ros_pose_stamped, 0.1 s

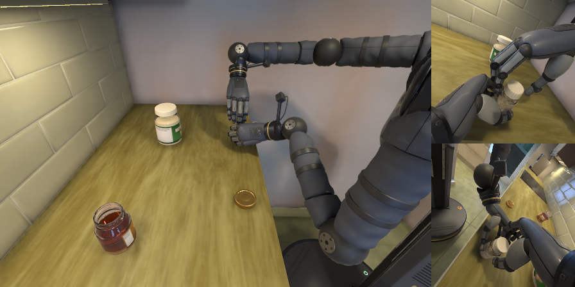R 528 119 101, 0 0 -100, -71 71 0, 54, tips 15 12 124, 21 81 126, 4 81 125, -13 81 122, -27 83 110. L 527 121 45, 74 -43 -52, -50 -87 0, 37, tips 16 -19 125, 21 -70 126, 4 -71 126, -12 -67 122, -28 -65 109. Camera 113 664 450, 58 -58 -57, -70 -71 1
right_pose: {position: {x: 0.5280, y: 0.1189, z: 0.1006}, orientation: {x: -0.383, y: 0.924, z: 0.001, w: 0.001}}
right_gripper: {position: 0.0536}
right_thumb: {thumb_x: 0.0147, thumb_y: 0.0123, thumb_z: 0.1244}
right_index: {index_x: 0.0209, index_y: 0.0806, index_z: 0.1255}
right_middle: {middle_x: 0.0036, middle_y: 0.0812, middle_z: 0.1250}
right_ring: {ring_x: -0.0127, ring_y: 0.0814, ring_z: 0.1218}
right_little: {little_x: -0.0274, little_y: 0.0835, little_z: 0.1095}
left_pose: {position: {x: 0.5275, y: 0.1214, z: 0.0450}, orientation: {x: 0.842, y: -0.226, z: 0.474, w: 0.126}}
left_gripper: {position: 0.0366}
left_thumb: {thumb_x: 0.0160, thumb_y: -0.0192, thumb_z: 0.1247}
left_index: {index_x: 0.0210, index_y: -0.0704, index_z: 0.1256}
left_middle: {middle_x: 0.0041, middle_y: -0.0713, middle_z: 0.1260}
left_ring: {ring_x: -0.0125, ring_y: -0.0674, ring_z: 0.1219}
left_little: {little_x: -0.0279, little_y: -0.0655, little_z: 0.1094}

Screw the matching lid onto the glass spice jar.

right_pose: {position: {x: 0.5287, y: 0.1181, z: 0.1004}, orientation: {x: -0.389, y: 0.921, z: 0.001, w: 0.001}}
right_gripper: {position: 0.0519}
right_thumb: {thumb_x: 0.0147, thumb_y: 0.0149, thumb_z: 0.1244}
right_index: {index_x: 0.0209, index_y: 0.0787, index_z: 0.1255}
right_middle: {middle_x: 0.0037, middle_y: 0.0792, middle_z: 0.1250}
right_ring: {ring_x: -0.0127, ring_y: 0.0794, ring_z: 0.1218}
right_little: {little_x: -0.0273, little_y: 0.0820, little_z: 0.1095}
left_pose: {position: {x: 0.5278, y: 0.1211, z: 0.0437}, orientation: {x: 0.842, y: -0.225, z: 0.473, w: 0.128}}
left_gripper: {position: 0.0216}
left_thumb: {thumb_x: 0.0159, thumb_y: -0.0308, thumb_z: 0.1228}
left_index: {index_x: 0.0205, index_y: -0.0654, index_z: 0.1246}
left_middle: {middle_x: 0.0042, middle_y: -0.0665, middle_z: 0.1249}
left_ring: {ring_x: -0.0122, ring_y: -0.0665, ring_z: 0.1215}
left_little: {little_x: -0.0279, little_y: -0.0662, little_z: 0.1094}
